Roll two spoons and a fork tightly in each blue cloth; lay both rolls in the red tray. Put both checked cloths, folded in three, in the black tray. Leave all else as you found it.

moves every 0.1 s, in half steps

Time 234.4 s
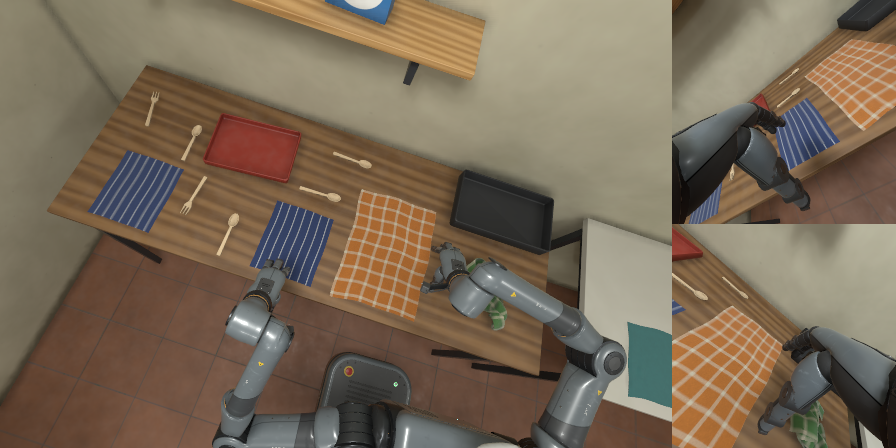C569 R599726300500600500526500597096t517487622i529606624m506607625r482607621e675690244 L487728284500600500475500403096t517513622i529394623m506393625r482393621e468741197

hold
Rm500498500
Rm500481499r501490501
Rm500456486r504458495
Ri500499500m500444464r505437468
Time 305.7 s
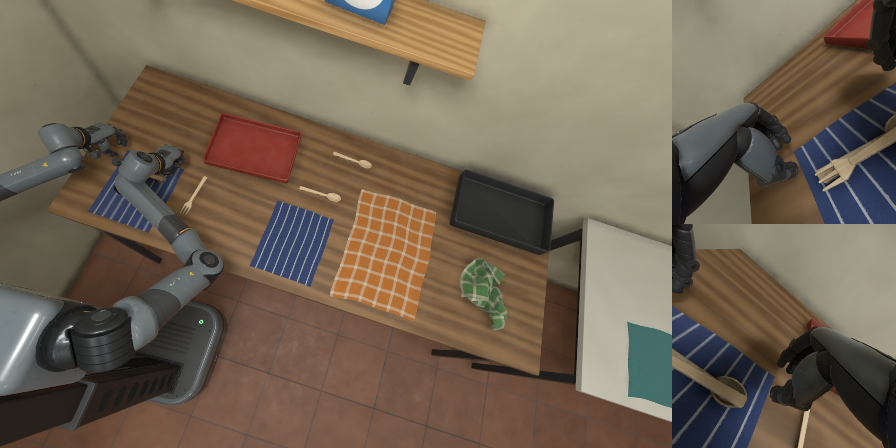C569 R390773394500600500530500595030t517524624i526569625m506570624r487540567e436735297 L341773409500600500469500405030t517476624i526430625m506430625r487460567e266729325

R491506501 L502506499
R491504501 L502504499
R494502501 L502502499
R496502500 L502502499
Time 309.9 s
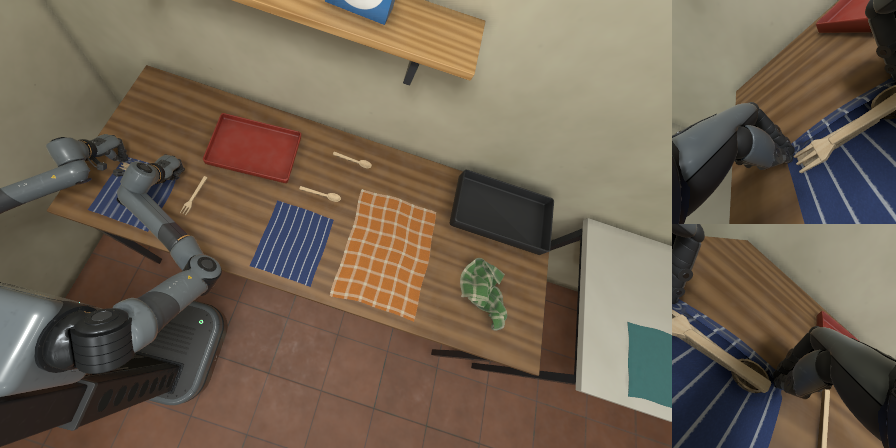C569 R387783390500600500530500595000t517541623i524548624m506548624r487540563e435738294 L341783405500600500470500405000t516457624i524450625m506452625r487460562e266733321

Rr500500497 Lr500500497
Rr500500497
Lr500499497
Rr500501498
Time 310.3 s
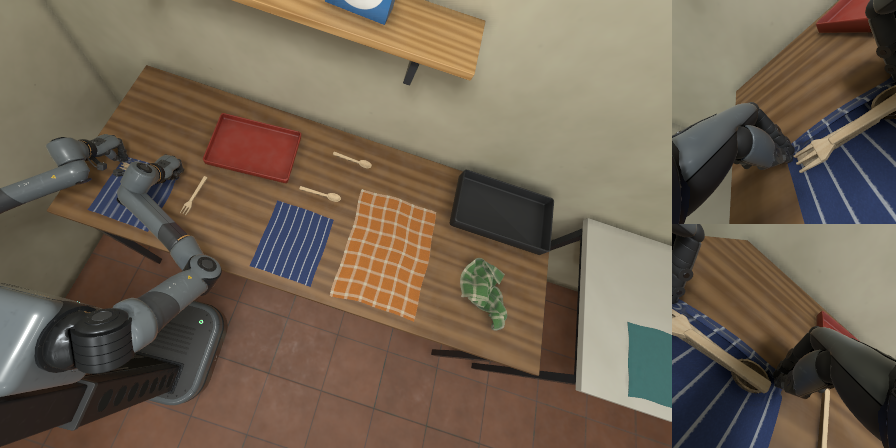C569 R387783390500600501530500595000t517541623i524549624m506548624r487540559e435738294 L341783405500600500470500405000t516457624i524450625m506452625r487460559e266733321

R500502500r500501498 L498500501
R500498500 L498496501r500499499
R500492500r500501499 L498490501
R502486499r500501499 L500484500r500499499e492490505
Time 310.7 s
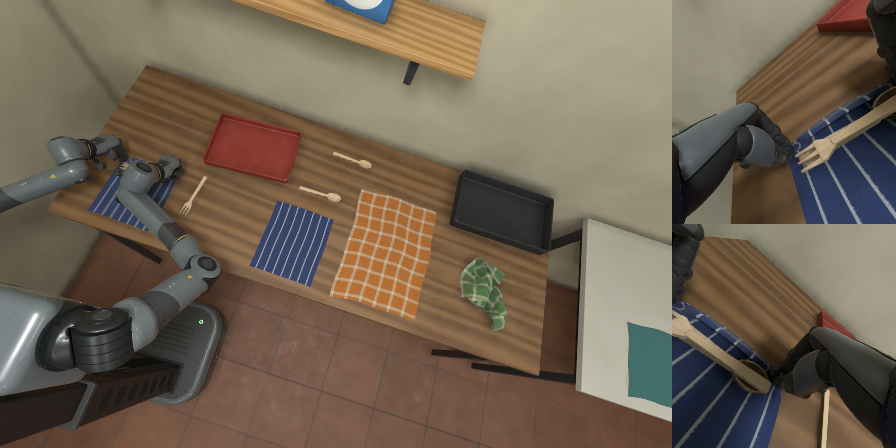C569 R387782390500600500530500595000t516541623i524549624m506547624r487541558e435738294 L340783405500600500470500405000t516457624i524450625m506452625r487458557e266732321

R501482497t503519492 L501482497
R500482496r500501499 L500482496r500499500
R498484497 L500484496
R499488498 L498488497
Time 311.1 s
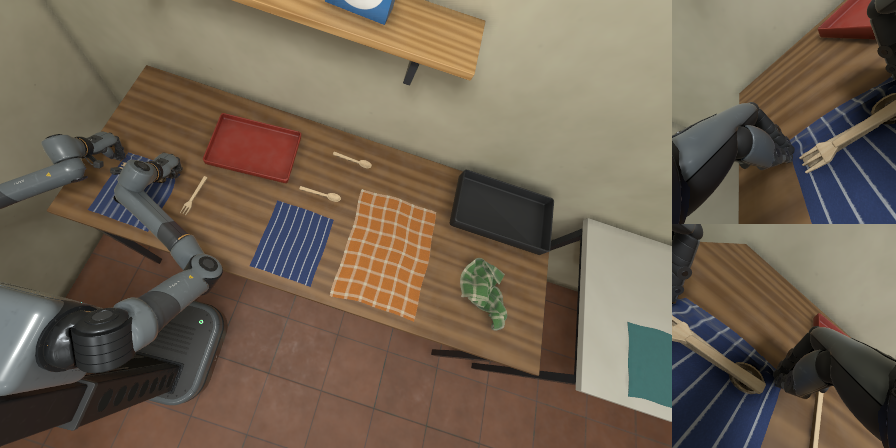C569 R387778390500600500530500595000t517541623i524549625m506548624r486542556e436738294 L340779405500600500470500405000t516457624i524450625m506452625r486457557e265731322

R499492498 L499492498t501500500i500501500m500499500
R501494497 L499494498i500499500m500497500r500502504
Lr500502506
Lr500502507
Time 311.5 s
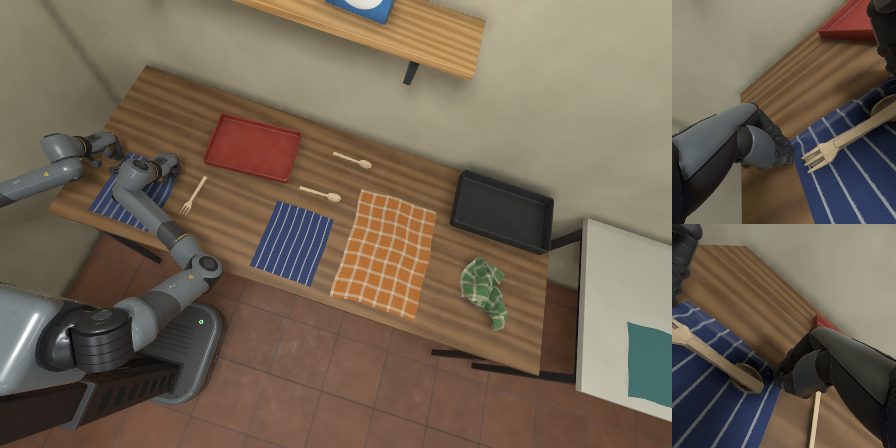C569 R387777389500600500530500595000t517541623i524549625m506548624r486543556e436738294 L340777404500600500470500405000t516459625i524449625m506450625r487458559e264730322

Lt501499499m500499500r500501505
Li500498500r500500504
hold
hold
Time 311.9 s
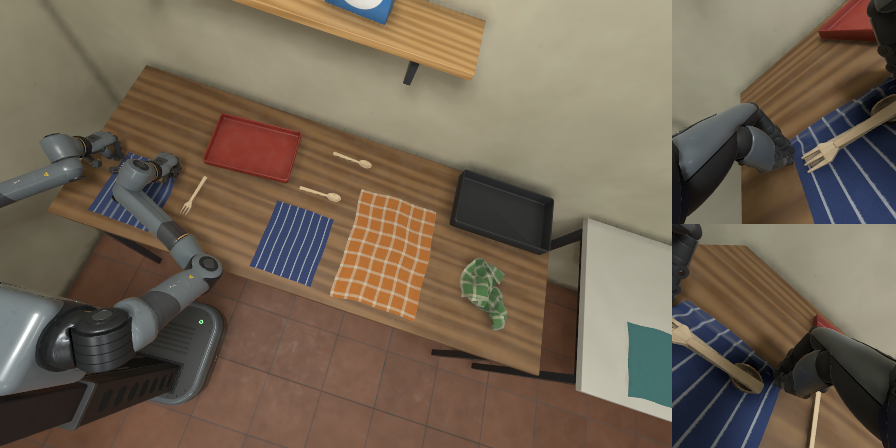C569 R387777389500600500530500595000t517541623i524549625m506548624r486543556e436738294 L340777404500600500470500405000t516461624i524450625m506449625r487460565e264730322

Lt501497499r500500501
Lm500501499
hold
Li500498500
Lt501496499i500498500
Li500498500r500500499
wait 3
Li500497500
Lt501497499i500497500
Li500497500
Li500497500
Lt501496499i500497500
Li500497500
Li500497500
Li500497500r500500499
Lt501497499i500497500
Li500497500
Li500497500
Lt501496499i500497500
Li500497500
Li500497500
Li500497500
Li500497500
Lt501497499i500497500
Li500497500
Li500497500
Li500497500m500501500
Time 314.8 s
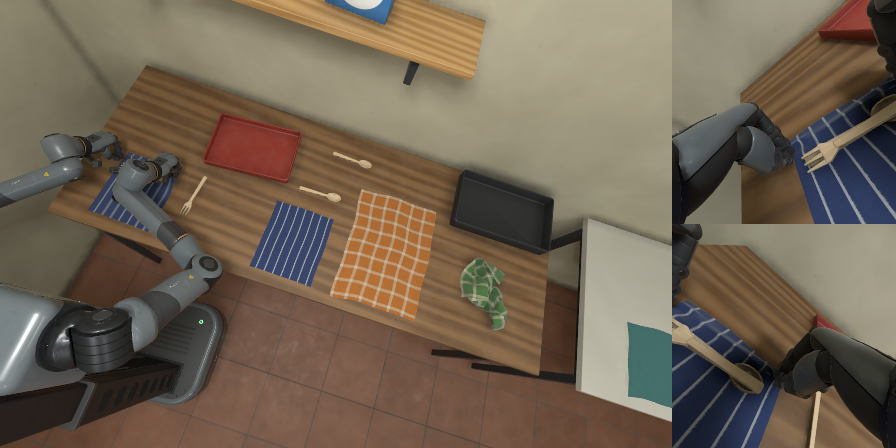C569 R387777389500600500530500595000t517541623i524549625m506548624r486543556e436738294 L340777404500600500470500405000t515461624i524451624m506450625r487459564e264730322

Lt501496499i500497500
Li500497500r500500499
Li500497500
Lt501497499i500497500
Li500497500
Li500497500
Li500497500
Li500497500
L502500499500502500500i501494501
L503498501500508500500t501503500i501490502m500494501r500500501
L502496503500514500500t501515500i502482502m500487500r500500502
L503496505500522500500t500524500i502476501m500477500r500500503
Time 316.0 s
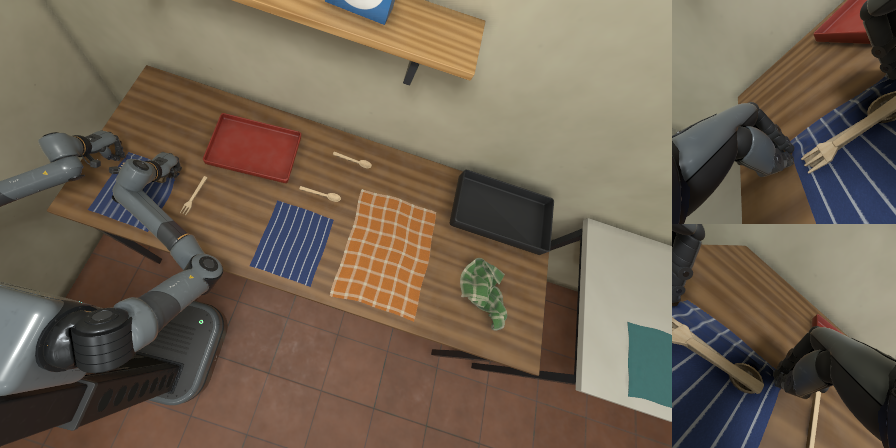C569 R387777389500600500530500595000t517541623i524549625m506548624r486543556e436738294 L341777405500600500465500406004t516464624i524443627m506444625r487459565e264729322

L506496506500528500500t500520500i502479499m500480500
L506494506500532500500
L506492506502534499500t501503500i501494499
L506494506502532499500i500499499m500498500
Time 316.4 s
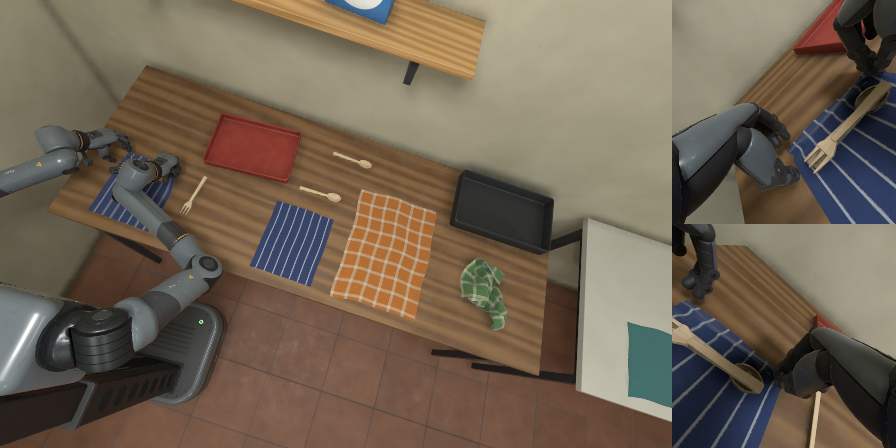C569 R387777389500600500530500595000t517541623i524549625m506548624r486543556e436738294 L342776406500600500447500415043t516483624i526423626m506425625r487459567e262725324

L506494506500532500500
L506494506500532500500
L506494506500532500500t500499500i500501500
L507496503499532498500
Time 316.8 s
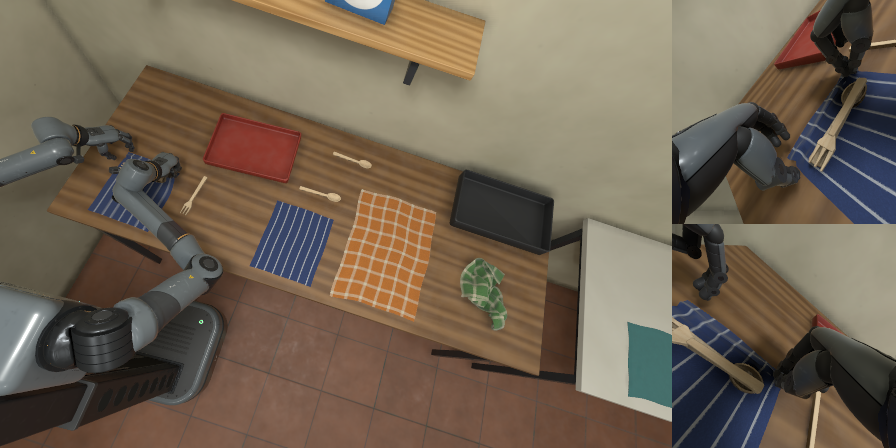C569 R387777389500600500530500595000t517541623i524549625m506548624r486543556e436738294 L343775407500600500426500433043t516483624i526424625m506424625r487459567e262721328

L507496503499534498500
L506498501500532500500
L507498503500532500500
L506500501500532500500
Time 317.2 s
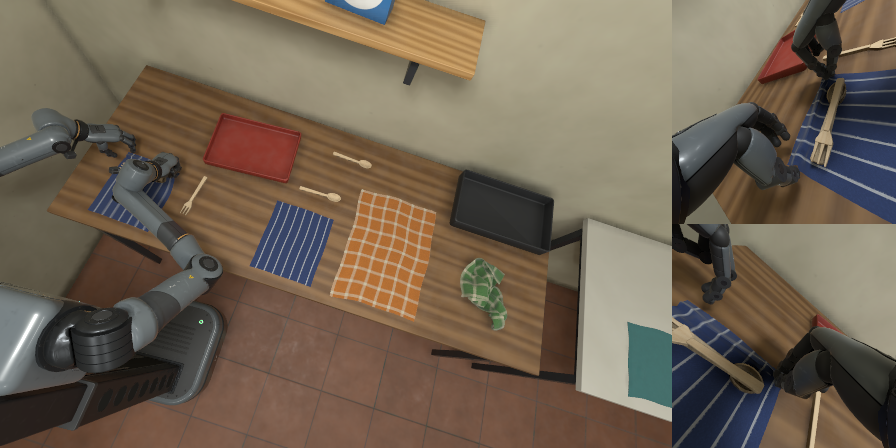C569 R387777389500600500530500595000t517541623i524549625m506548624r486543556e436738294 L344774408500600500412500452042t517483624i526424625m506424625r487459567e264718331

L504500502500532500500
L506500501502532499500
L506502501502534499500
L506502501500534500500
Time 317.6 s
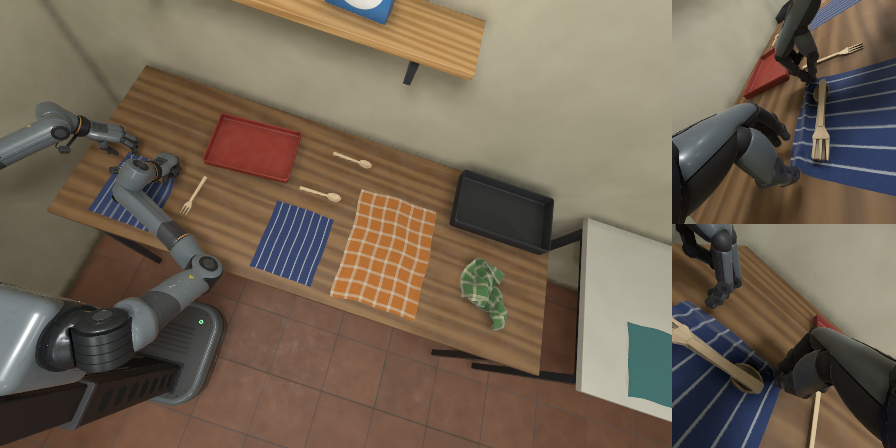C569 R387777389500600500530500595000t517541623i524549625m506548624r486543556e436738294 L345775408501600500403501475042t517483624i526424625m506424625r487459567e268717335

L504502500499532498500
R500500500 L504502500501532497500
L504504500502532499500
L504504500500532500500
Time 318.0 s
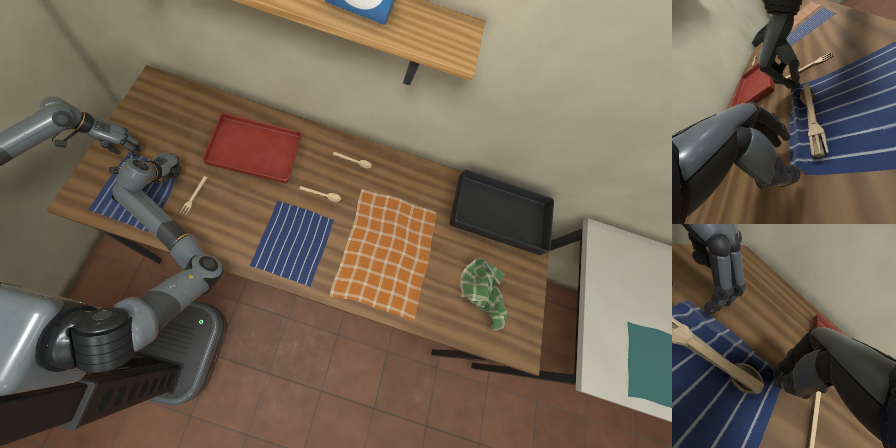C569 R387777389500600500530500595000t517541623i524549625m506548624r486543556e436738294 L346775408502600500400502496042t517483624i526424625m506424625r487459567e273716338

L504504500500532500500e533488519
L504504500502532499500
L503506501500530500500
L503514498499520498500
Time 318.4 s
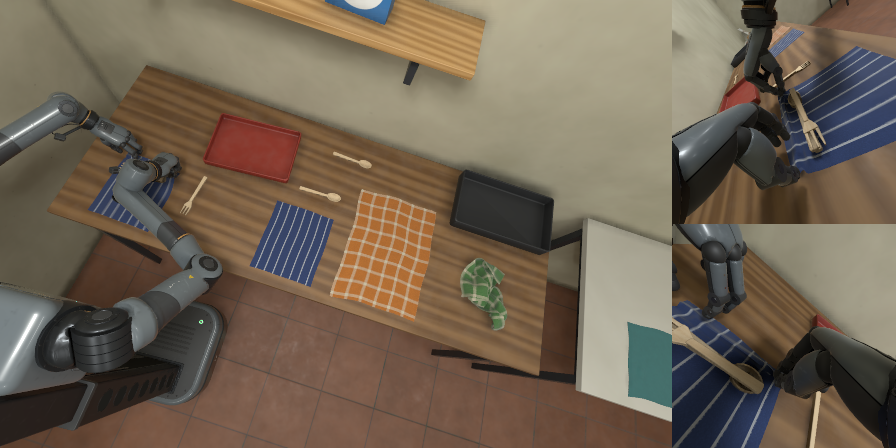C569 R387777389500600500530500595000t517541623i524549625m506548624r486543556e436738294 L347777408502600499403502523042t517483624i526424625m506424625r487459567e281714342

L504520500500510500500
L502520499
L502514499
L498514501
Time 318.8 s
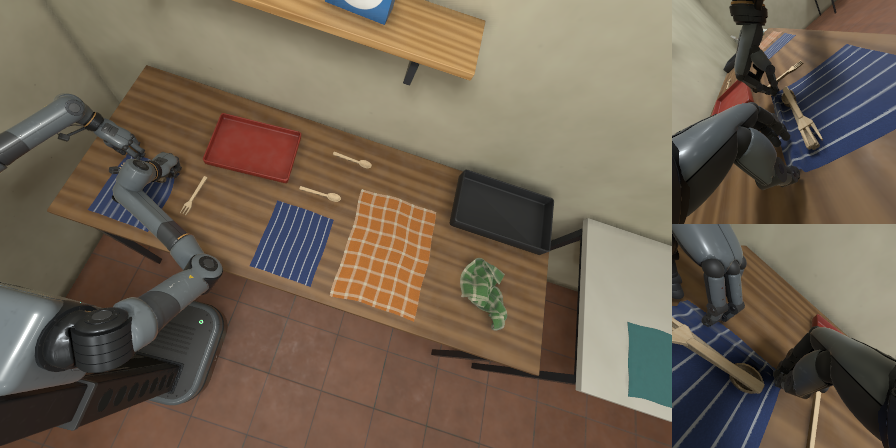C569 R387777389500600500530500595000t517541623i524549625m506548624r486543556e436738294 L348780408502600499404503527042t517483624i526424625m506424625r487459567e284715342

L498516501
L500514500
L502510499
hold
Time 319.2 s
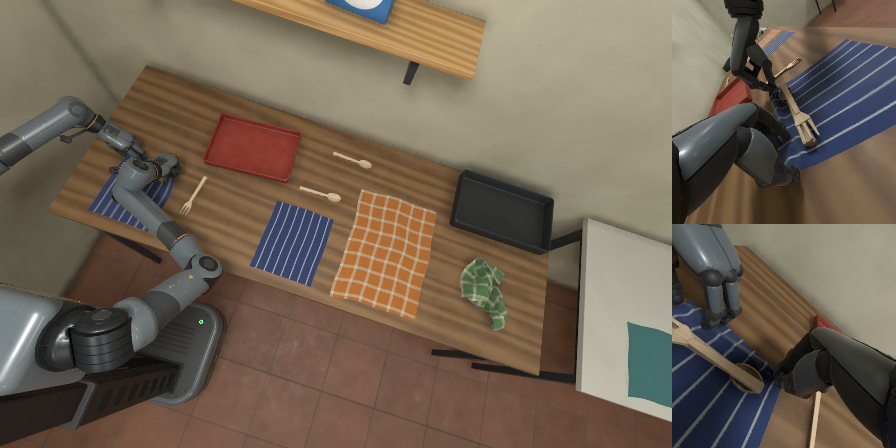C569 R387777389500600500530500595000t517541623i524549625m506548624r486543556e436738294 L348783408502600499404502527042t517483624i526424625m506424625r487459567e285716342

hold
hold
L502504499t500497500i500503500m500503500
L506504499t500495500i499506500m500506500
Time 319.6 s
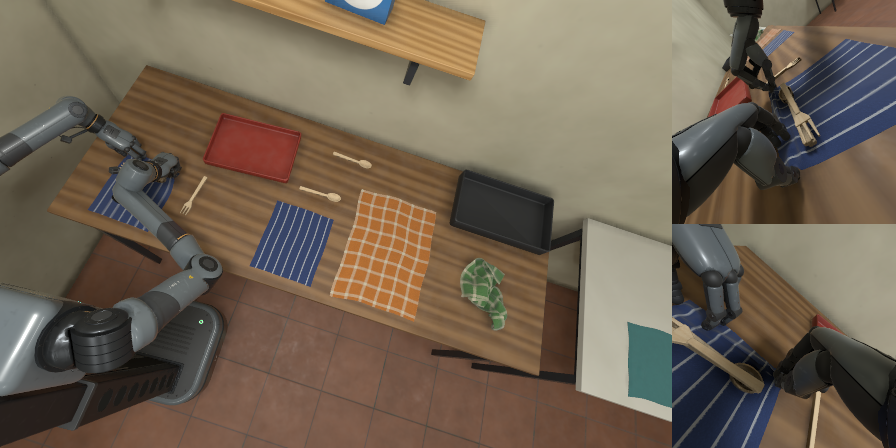C569 R387777389500600500530500595000t517541623i524549625m506548624r486543556e436738294 L348783408502600500404502527042t517483624i526425625m506424625r487459567e285716342

L508504497
L508504497t500494500i499506500m500506500
L508504497t500494500i499506500m500506500
L510504496i499506500m500506500
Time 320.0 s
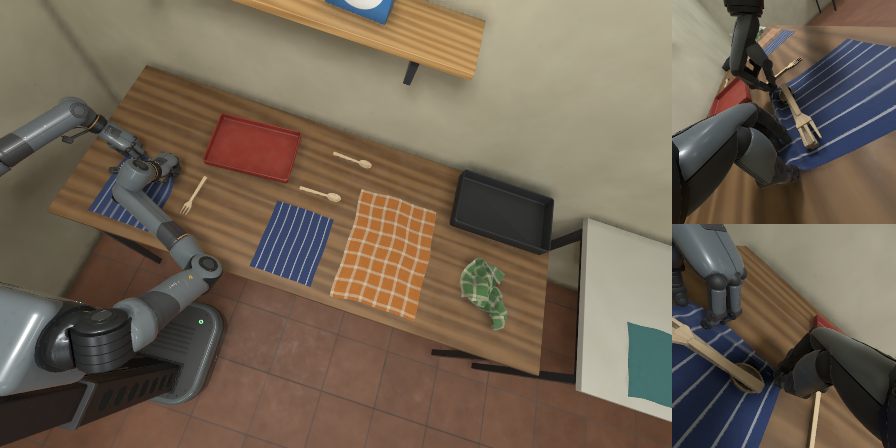C569 R387777389500600500530500595000t517541623i524549625m506548624r486543556e436738294 L349783408502600500404502527032t516480624i525432625m506432625r487459567e286716342

L508506495t501494500i499506500m500506500
L507506496t501493500i499506500m500506500
L508506497t501492500i499506500m500506500
L510506496t501491499i499507499m500506499
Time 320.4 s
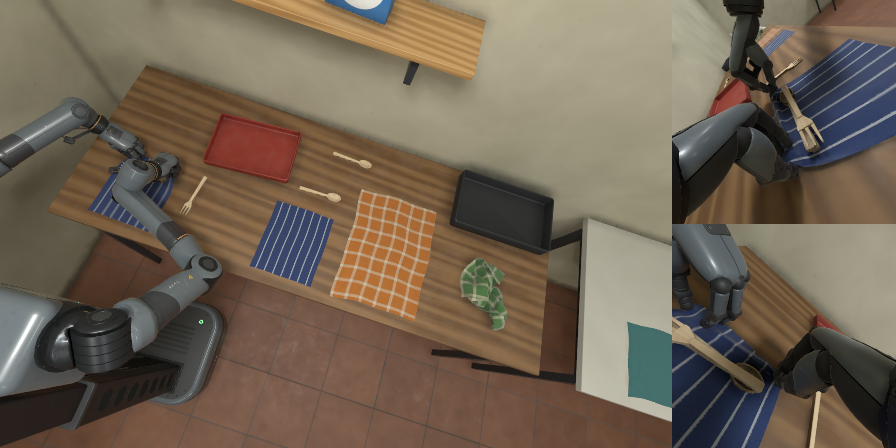C569 R387777389500600500530500595000t517541623i524549625m506548624r486543556e436738294 L350783408502600500404502527021t516477624i525440625m506439625r487459567e286716342

L510506496t500491499i499507499m500506499
L508506497t500491499i499506500m500506500
L508506497i500504500
L508504497t501493500i500505500m500505500
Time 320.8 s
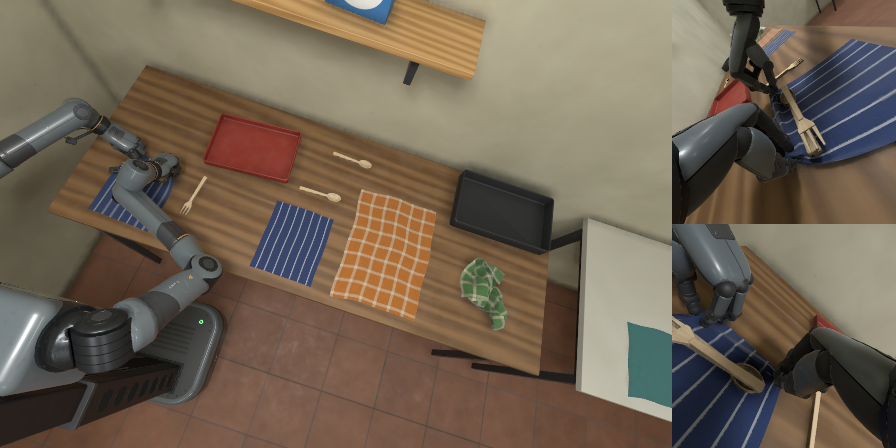C569 R387777389500600500530500595000t517541623i524549625m506548624r486543556e436738294 L352783407502600500404502527007t516470624i524447625m506446625r487459567e287717342

L508504497t501493500i499506499m500506500
L506504499t501493500
L505506497t500492499m500504500
L503506498t500491499
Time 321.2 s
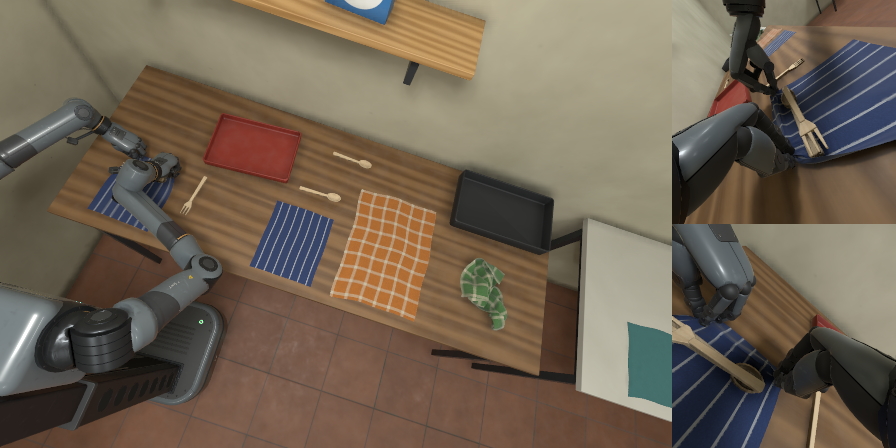C569 R387777389500600500530500595000t517541623i524549625m506548624r486543556e436738294 L353783407502600500404502527000t516466625i524451624m506452625r487459567e287717342

Lt500490499
hold
Lt502486496i499506498m500505497r500500499
Lt503476491i499511495m500510494r500500497
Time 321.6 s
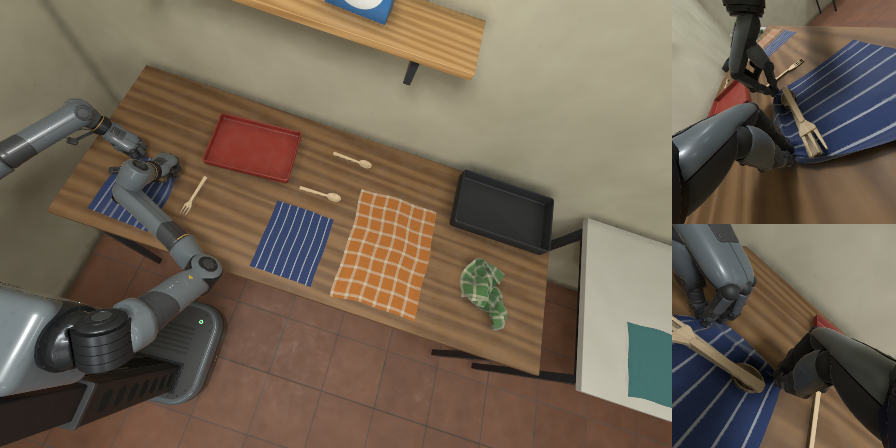C569 R387777389500600500530500595000t517541623i524549625m506548624r486543556e436738294 L353783407502600500404502527000t516464625i524450625m506452626r487459567e287717342

Lt504468486i499516493m500513492
Lr500500497
Lr500500497
Lt505470487r500500497
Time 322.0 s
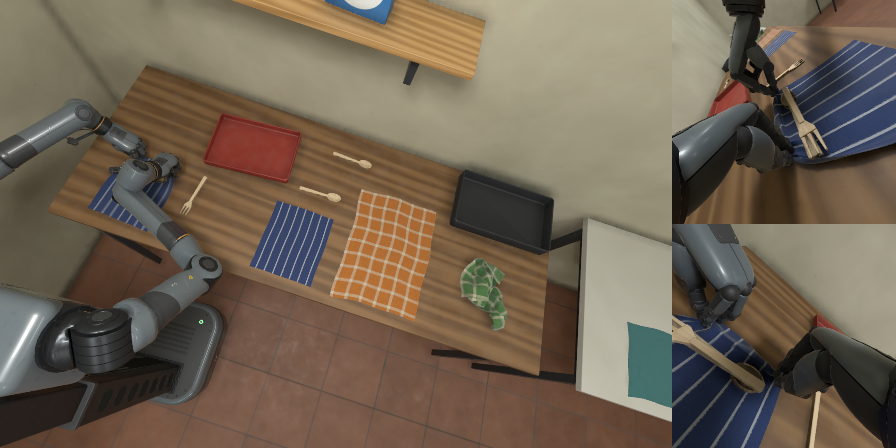C569 R387777389500600500530500595000t517541623i524549625m506548624r486543556e436738294 L353783407502600499404502527000t515462625i524451625m506453624r487459563e287717342

Lr500500497
L500502500r500500497
L500498500
L500492500r500499497
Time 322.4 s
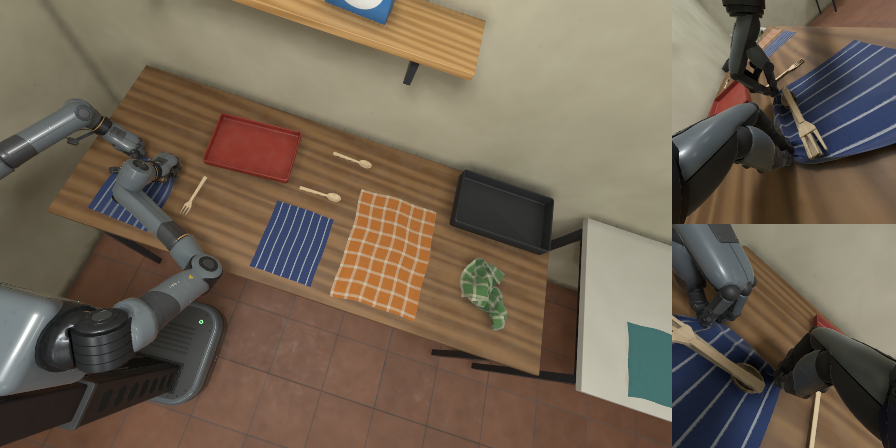C569 R387777389500600500530500595000t517541623i524549625m506548624r486543556e436738294 L353783407502600499404502527000t515462625i524451625m506453624r487459560e287717342

L499484498
L498480497
L497482492r500499499
L497486492
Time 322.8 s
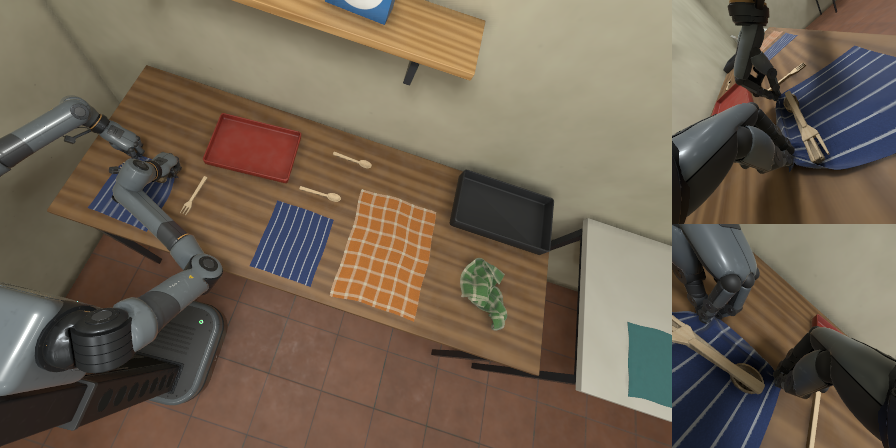C569 R387777389500600500530500595000t517541623i524549625m506548624r486543556e436738294 L353780406502600499404502527000t515462625i524451625m506453624r487458557e285716342

L499490494r500499499
L500492496
L498494497
hold
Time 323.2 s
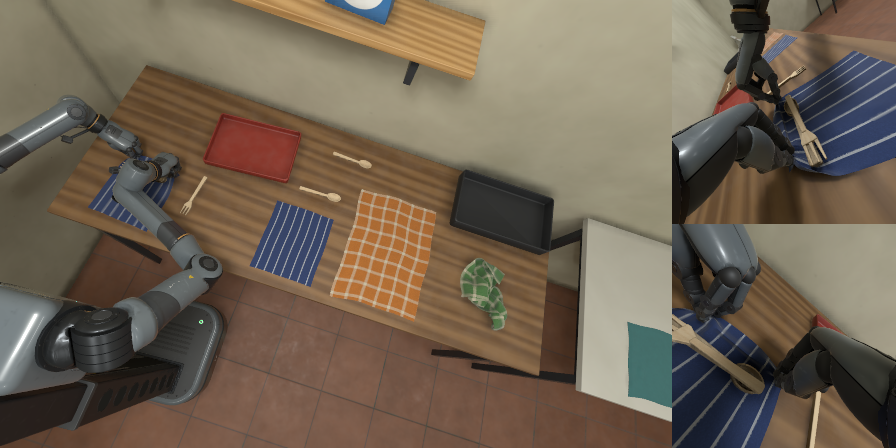C569 R387777389500600500530500595000t517541623i524549625m506548624r486543556e436738294 L353778405502600499404502527000t515462625i524451625m506453624r486457556e283716341

L499498498
hold
hold
hold
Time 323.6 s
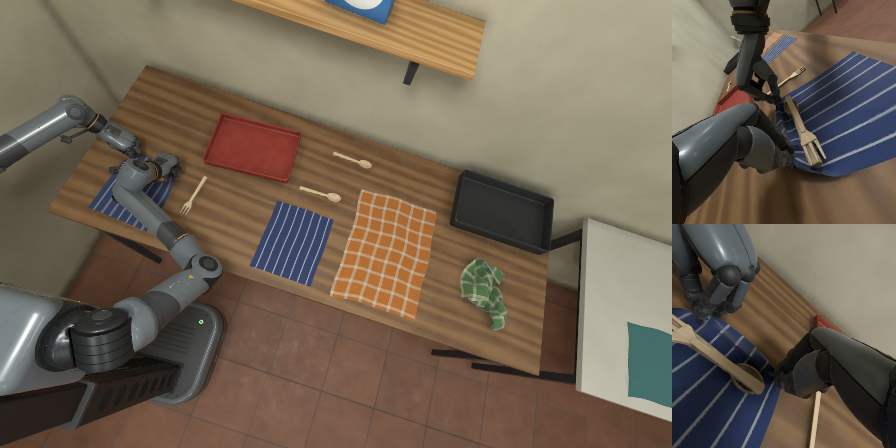C569 R387777389500600500530500595000t517541623i524549625m506548624r486543556e436738294 L352777405502600499404502527000t515462625i524451625m506453624r486457556e282716341

hold
hold
R499498498503500498500 L501496497504500500500
R497496495508500497500 L497494492509500499500
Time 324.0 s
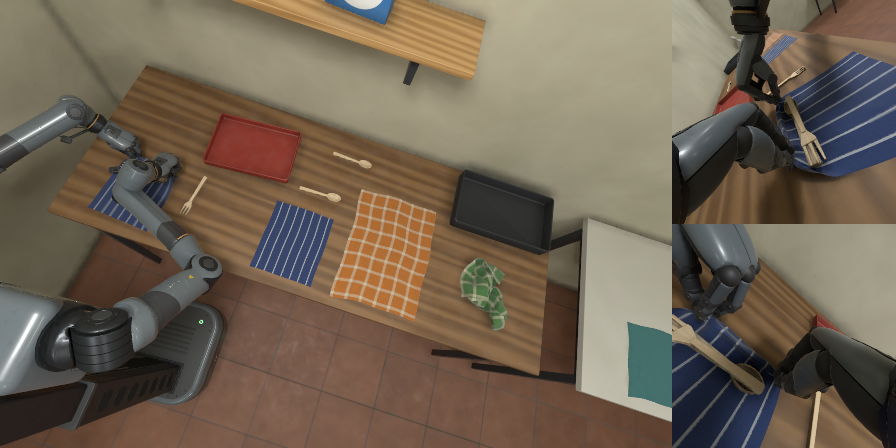C569 R387777389500600501530499595000t517541623i524549625m506548624r486543556e436738294 L352777405502600500404502527000t515462625i524451625m506453624r486457556e282716341

R496494490514500496500 L494492487515500498500e458500486
R495494489520500495500 L492490484518498496500
R497494488522500494500e514506482 L494488483520500495500
R496496486522500494500e513504483 L494490483520500495500
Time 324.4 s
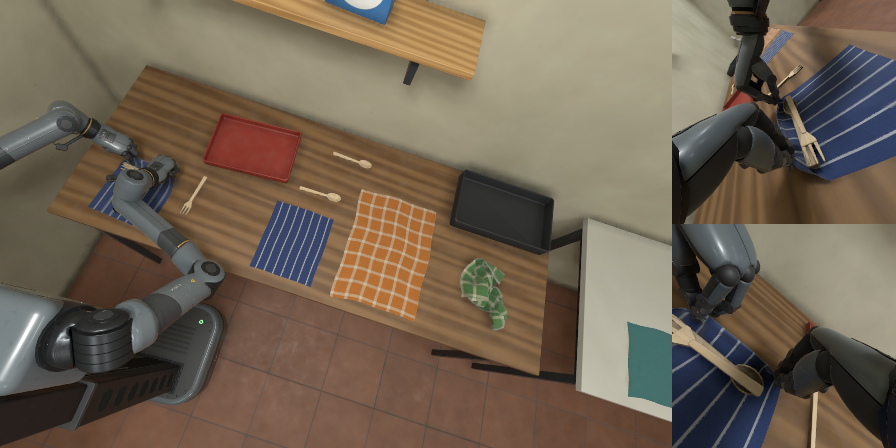C569 R386776388504599514530485594000t517541623i524549625m506548624r486543556e438739290 L351775402505599513404501527000t515462625i524451625m506453624r486457556e272716337

R497498488522500494500 L493494481520500495500
R496500486519500493500 L492498479522500494500
R495500484519500493500 L492500479522500494500
R495500484520502495500 L495500480522498494500
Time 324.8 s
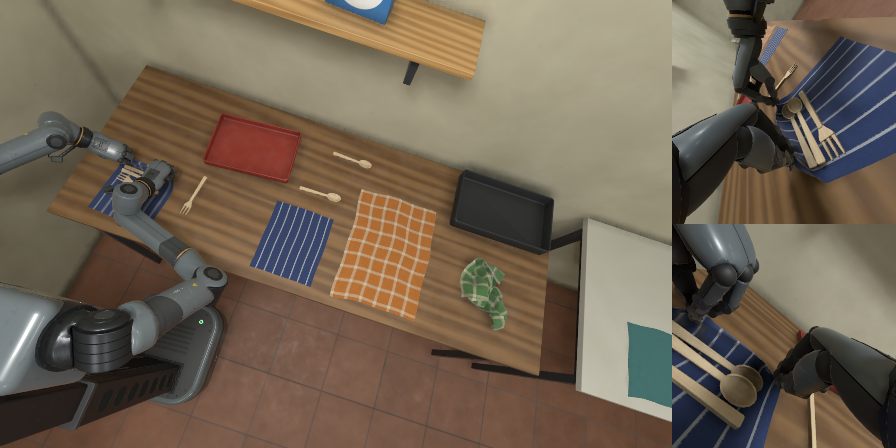C569 R385775385509595529528470591000t517541623i524549625m506548624r486543556e440741286 L350774399509595529404501527000t515462625i524451624m506454624r486457556e263717331

R497504483520502495500 L495502480519500493500
R497504483517500494500 L495502480516500495500
R496506486514500496500 L495504484514500496500
R497504488511500498500 L498504485511500495500
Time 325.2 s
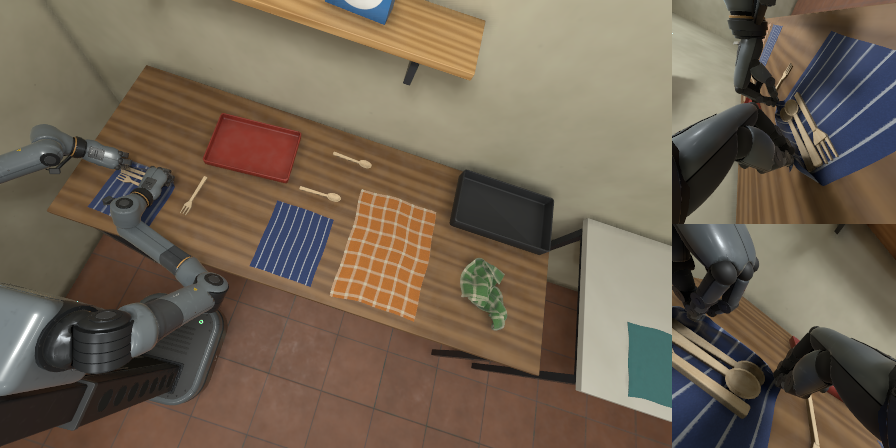C569 R385776382513590541528457586000t517541623i524549625m506548624r486543556e440743282 L349774395513590541404501527000t515462625i524451624m506454624r486457556e256718325

R498504489508500497500 L498502489508500497500
R497502492 L497502492504500500500
R499502498502500499500 L500502496502500499500
hold
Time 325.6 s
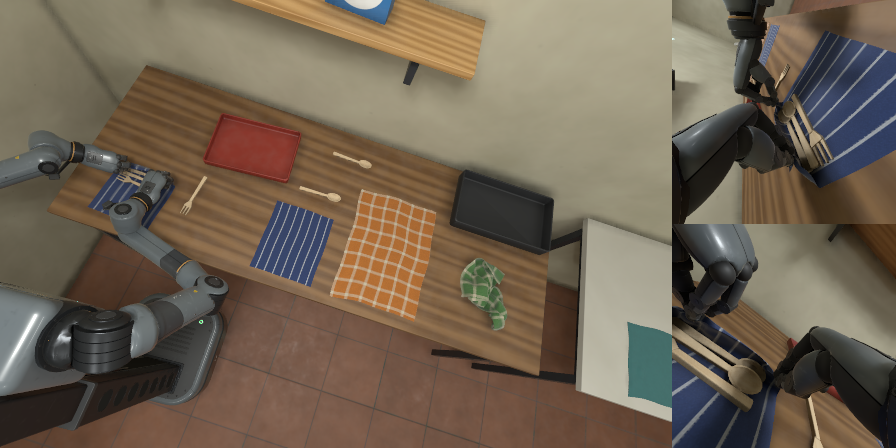C569 R384776381514588544527453584000t517541623i524549625m506548624r486543556e441744281 L348775393514588545404502527000t515462625i524451624m506454624r486457556e254719322

R500500500
hold
hold
R499500498 L499500498
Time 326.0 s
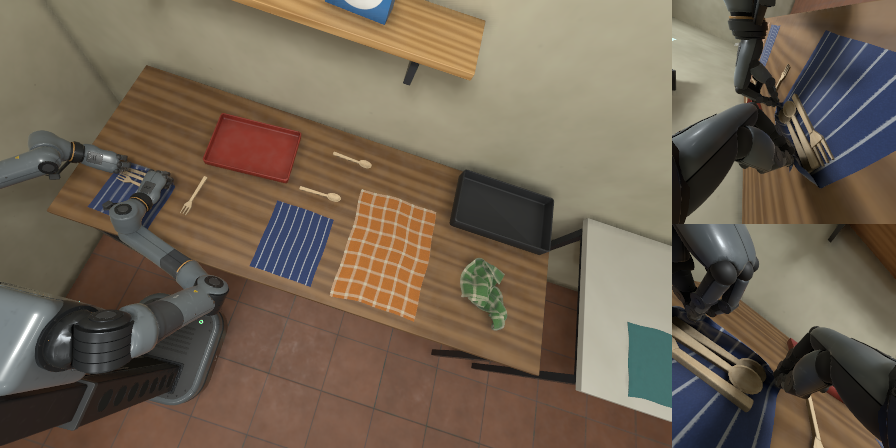C569 R384776381514588545527453584000t517541623i524549625m506548624r486543556e441744281 L349775393514588545404502527000t515462625i524451624m506454624r486457556e254719322

R500500496 L497502495
R496502490502500499500 L496504490503500501500
R496504486504500500500 L497504488504500500500
R495504484504500500500e506500494 L496504486503500498500
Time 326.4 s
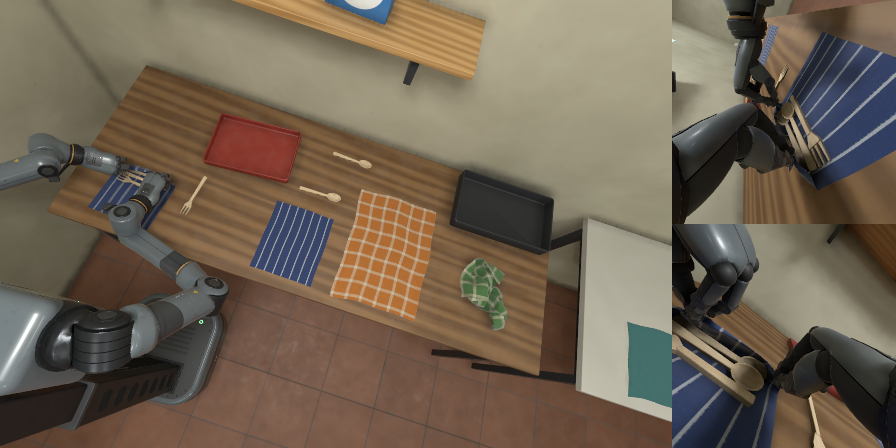C569 R384777379515588546527452583000t517541623i524549625m506548624r486543556e441744280 L348775392515588546404502527000t515462625i524451624m506454624r486457556e253719321

R496504486 L496504486503500498500
R496504486502500499500 L498504485
R498504485502500499500 L495506484
R498504485 L495504484
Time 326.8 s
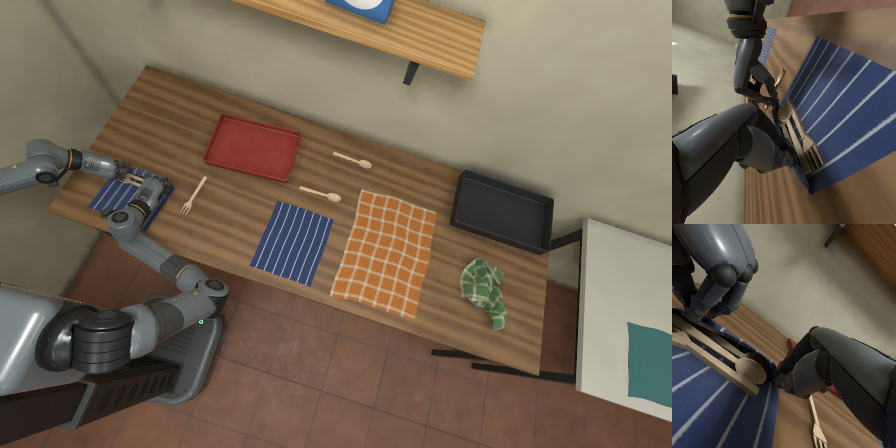C569 R383777376515587547526450583000t517541623i524549625m506548624r486543556e441745278 L347776389515587547404502528000t515462625i524451624m506454624r486457556e251719318

R495504484 L496502486
R496502486 L495502489
R495502489 L495502489
R497502492 L496500490
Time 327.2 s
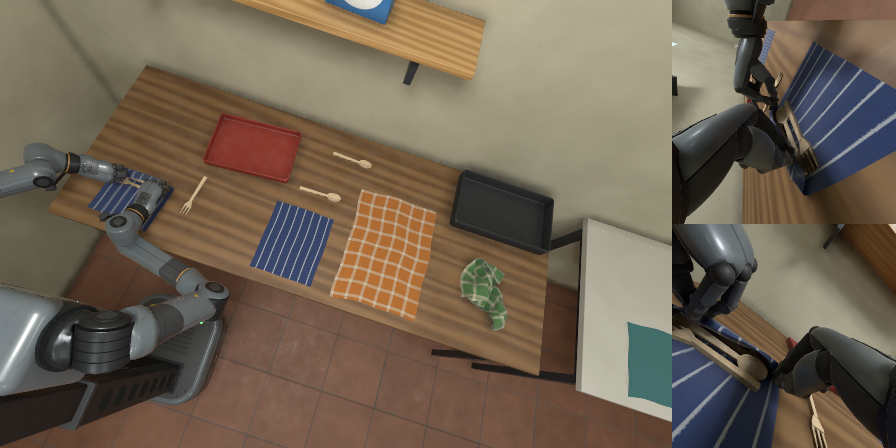C569 R382778373515587548526450583000t517541623i524549625m506548624r486543556e441745277 L346777386515587547404502527000t515462625i524451624m506454624r486457556e249719316

R499500494 L499500494
R500500496
hold
hold
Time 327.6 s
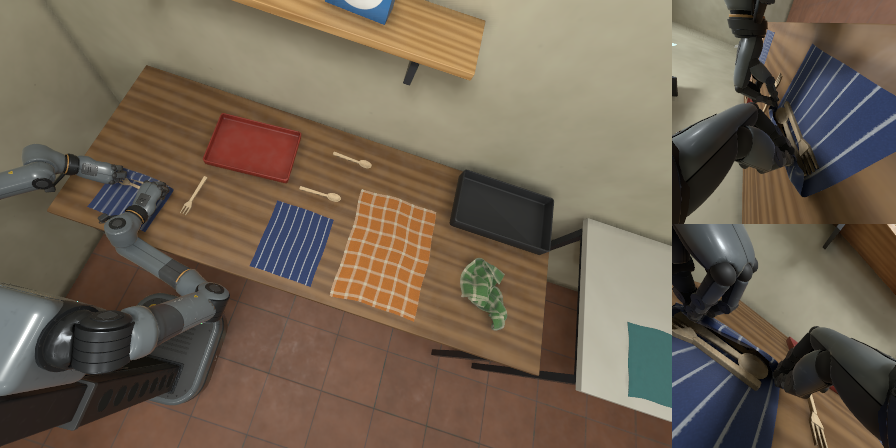C569 R382778372515587547526450583000t517541623i524549625m506548624r486543556e441746276 L346777385515587547404502528000t515462625i524451624m506454624r486457556e249719316

hold
R499500498 L498500497
R499498494 L499500494
R496498490 L496498490
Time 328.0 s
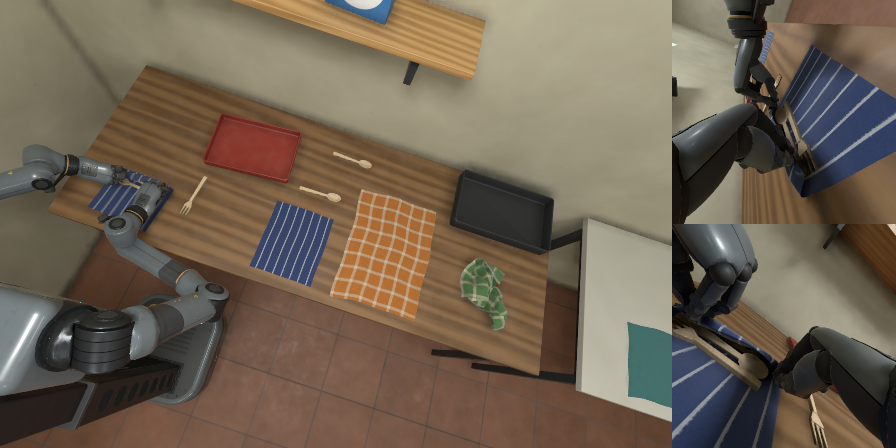C569 R381778372515587547526450583000t517541623i524549625m506548624r486543556e441746276 L346777385515587547404502528000t515462625i524451624m506454624r486457556e249719315

R497498488 L495498489
R497496488 L495498489
R497496488 L497498488
R495498489 L497498488
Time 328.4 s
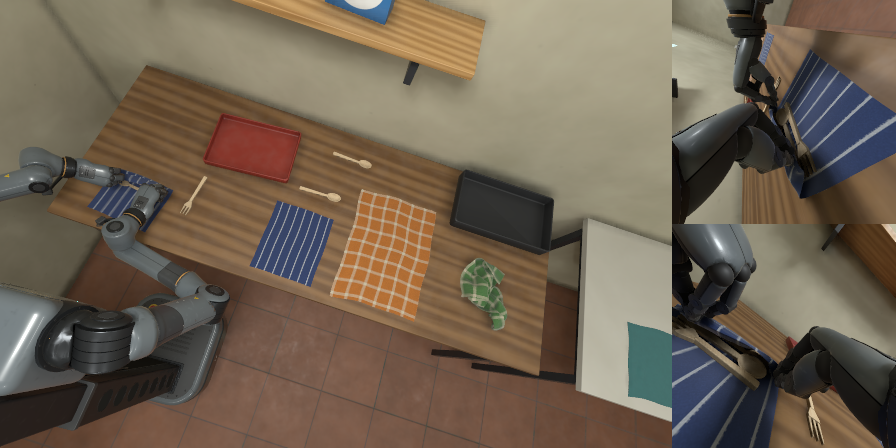C569 R381777369515587547527450583000t517541623i524549625m506548624r486543556e441746275 L345776382515587547404502527000t515462625i524451624m506454624r486457556e247718314

R494498487 L497500488
R495498489 L496500490
R498498489 L497498492
R500500493 L499498494
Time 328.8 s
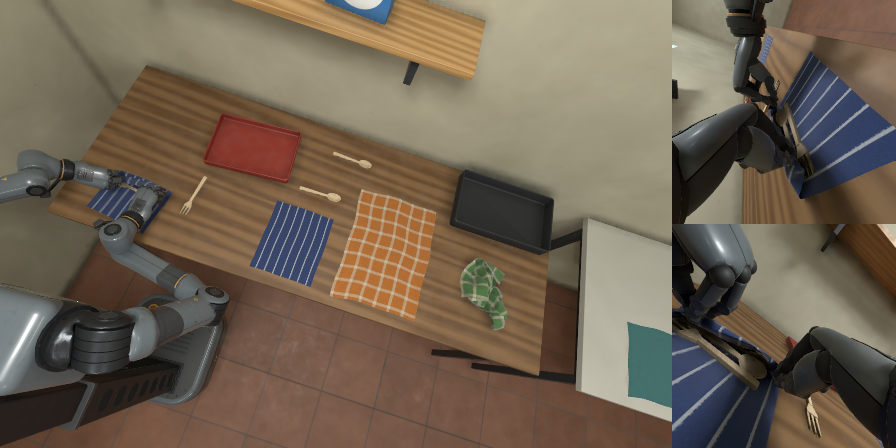C569 R380777367515587547526450583000t517541623i524549625m506548624r486543556e441747273 L344776380515587547404502528000t515462625i524451624m506454624r486457556e246717313

R500500496 L500500496
hold
L499500498
hold
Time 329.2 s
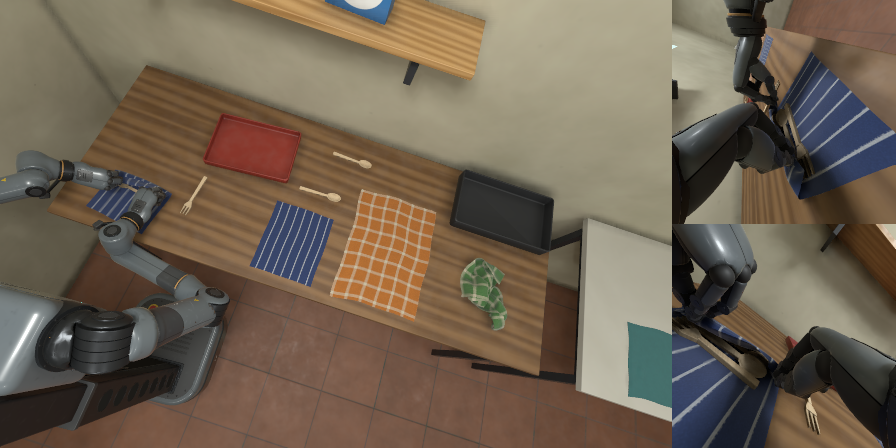C569 R380777366515587547526450583000t517541623i524549625m506548624r486543556e441747273 L344776379515587547404502528000t515462625i524451624m506454624r486457556e245717312

hold
R501498506498500501500e504496510 L503498508498500501500
R503498512494500501500 L505498516495500503500
R506498522488500503500 L509498525489500505500
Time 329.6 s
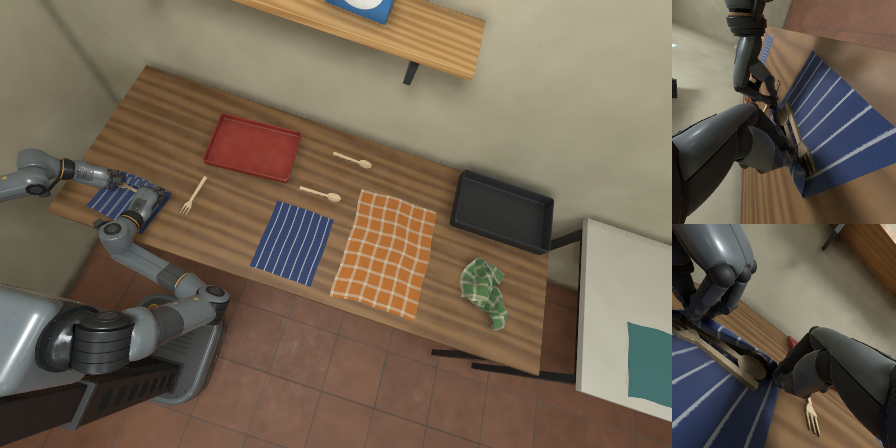C569 R380777367515588546527452584000t517541623i524549625m506548624r486543556e442746275 L344776381515588546404502527000t515462625i524451624m506454624r486457556e246717314

R508498528484500505500 L512496530484500505500
R509496530484500505500 L511494533484500505500
R509496530484500505500 L511494533484500505500
R511496529484500505500 L510496531483500503500
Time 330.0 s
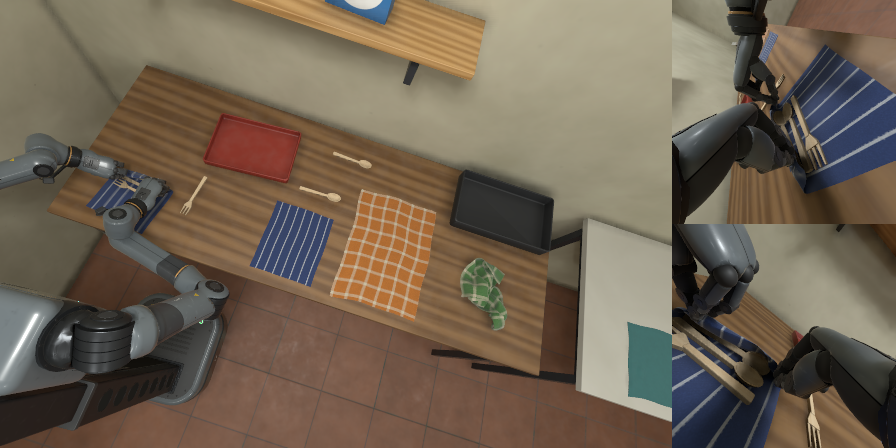C569 R382777373512592537528462588000t517541623i524549625m506548624r486543556e441745278 L346775387511592537404501527000t515462625i524451624m506454624r486457556e253718322

R509498530484500505500 L508496532482502502500
R509500530484500505500 L509500534482502497500
R509502530484500505500e497486525 L509502534479502492500
R509504530484500505500 L508504535478504490500
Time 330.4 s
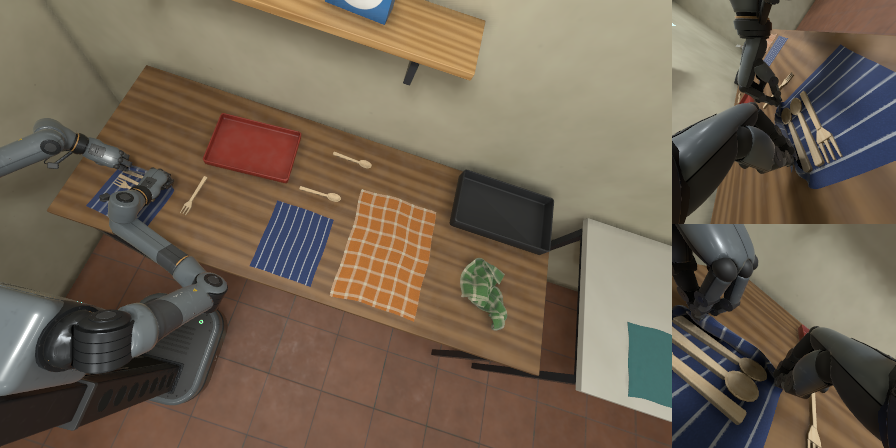C569 R384777379508597524530475592000t517541623i524549625m506548624r486543556e439743283 L349776394513597521404507528000t515462625i524451624m506453624r486457556e261718329

R508504528483500506500 L508504535479504489500
R508506528483500506500 L508506535479504489500
R508508528483500506500 L507506534478502488500
R508510528484500505500 L506508532479502485500i499513494
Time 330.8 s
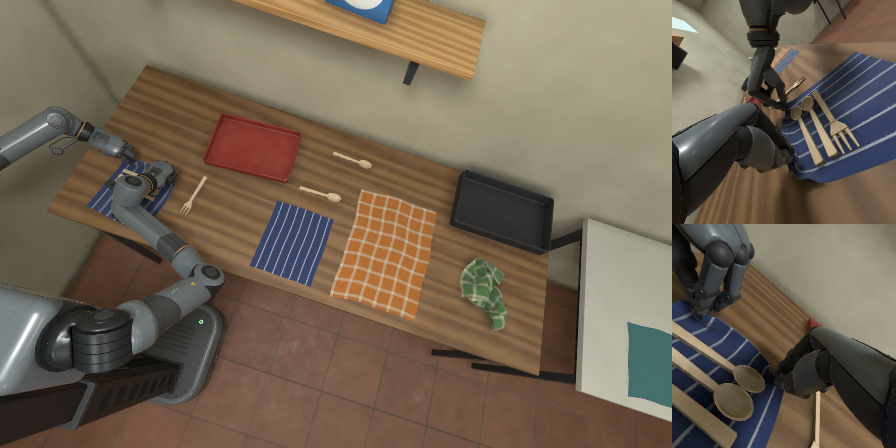C569 R385779385503599511531489595000t517541623i524549625m506548624r486543556e437741289 L351777401522597505406520528000t515459624i523453624m506455624r486457556e272720335

R509512525486500504500 L505512530482502483500t505474488
R507514519488500503500 L502510527485502483500
R505514516492500503500 L503510520487500487500
R502510511495500503500 L501508513492500491500t505474488
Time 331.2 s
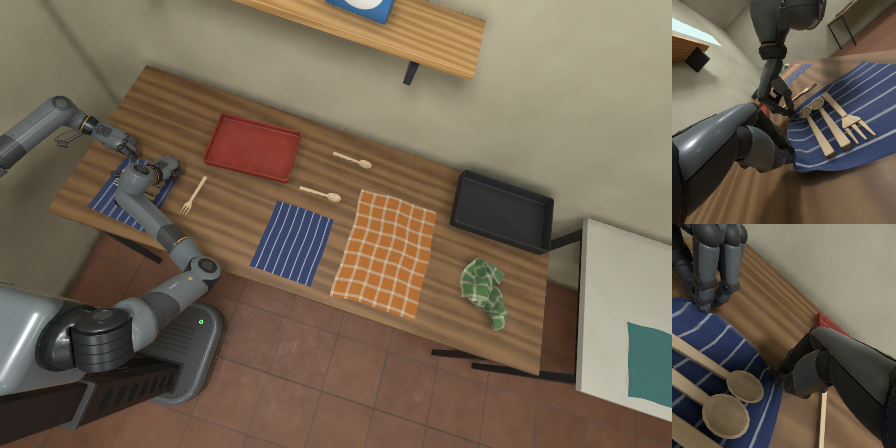C569 R387782389501600502531498595000t517541623i524549625m506548624r486543556e435739293 L352779406533594492410534526000t515459624i524452624m506455624r486457556e285720340

R504506507497500502500 L500506507494500494500
R502502503 L500502504
hold
hold
